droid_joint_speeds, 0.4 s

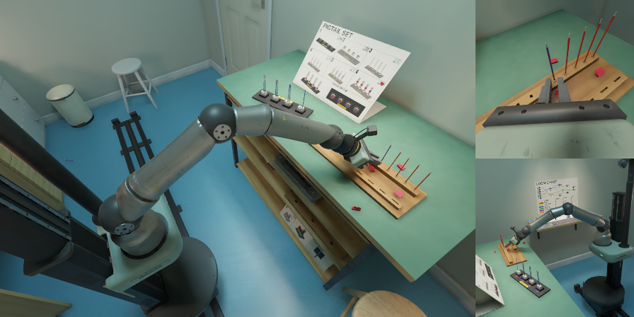R joints 3 54 -14 67 -47 11 67, 844 -221 57, 72 -42 -56, -50 -87 0, 12. Torso joints 378. Base. Camera 224 -435 697, 26 58 -77, 87 -49 -8

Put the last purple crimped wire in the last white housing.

[0.08, 0.04, 0.10, -0.09, 0.01, 0.03, -0.09, 0.89, 0.000, 0.000, 0.000, 0.000]
